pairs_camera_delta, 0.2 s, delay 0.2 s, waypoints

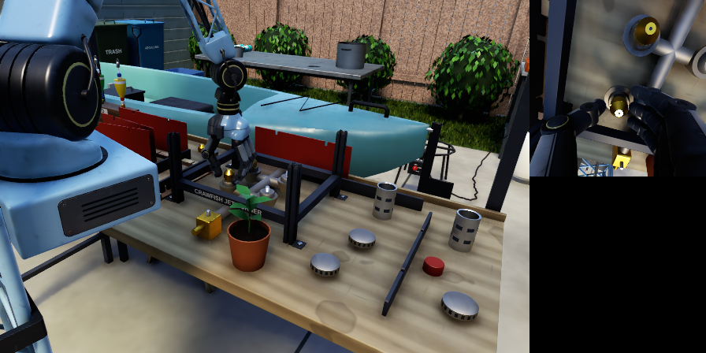R -104 -14 1088, -4 90 42, 96 15 -24, 39, tips 0 -32 176, 30 29 178, 0 30 178, -30 29 178. Base. Camera 544, 3 -91 -42

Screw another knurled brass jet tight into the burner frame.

position x=+1 y=+0 z=-1 rotation rx=+1.9 ry=-44.6 rz=-21.2 grip=+1 thumb thumb_x=+0 thumb_y=+0 thumb_z=+0 index index_x=+0 index_y=+0 index_z=+0 middle middle_x=+0 middle_y=+0 middle_z=+0 ring ring_x=+0 ring_y=-1 ring_z=+0 | base forward=+0 left=+0 turn_left=+0.0
